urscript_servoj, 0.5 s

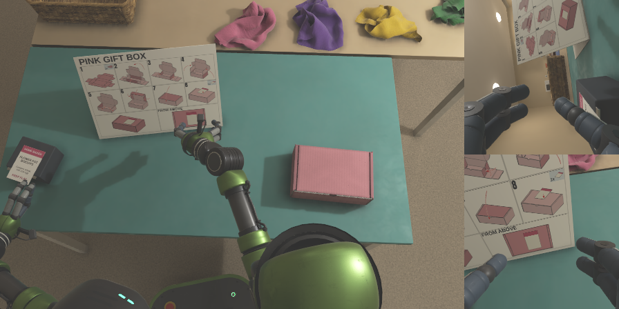R joints -8 -4 97 42 -43 74, 610 -119 170, 73 -9 -67, -19 -98 -7, 75, tips 0 -47 145, 12 45 147, -12 45 146. L joints 49 0 75 54 -65 -106, 520 393 151, 85 -52 1, 13 19 -97, 28, tips 0 23 146, 12 -22 147, -12 -22 147. Torso joints 774. Base. Camera 72 -119 1309, 35 -7 -93, -19 -98 0
servoj([-0.1453, -0.0734, 1.6877, 0.7397, -0.7422, 1.2903]) # right
rq_move(103) # right
set_thumb([0.000, -0.047, 0.145]) # right
set_index([0.012, 0.045, 0.147]) # right
set_middle([-0.012, 0.045, 0.146]) # right
servoj([0.8547, 0.0042, 1.3148, 0.9512, -1.1320, -1.8580]) # left
rq_move(199) # left
set_thumb([0.000, 0.023, 0.146]) # left
set_index([0.012, -0.022, 0.147]) # left
set_middle([-0.012, -0.022, 0.147]) # left
set_torso([0.774])
set_base([0.000, 0.000, 0.0000])

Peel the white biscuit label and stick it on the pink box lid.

servoj([-0.1352, -0.0794, 1.6944, 0.7529, -0.7477, 1.2776]) # right
rq_move(102) # right
set_thumb([0.000, -0.046, 0.146]) # right
set_index([0.012, 0.046, 0.146]) # right
set_middle([-0.012, 0.046, 0.146]) # right
servoj([0.8515, -0.0082, 1.3353, 0.9485, -1.1317, -1.8519]) # left
rq_move(198) # left
set_base([0.029, 0.067, 0.0277])
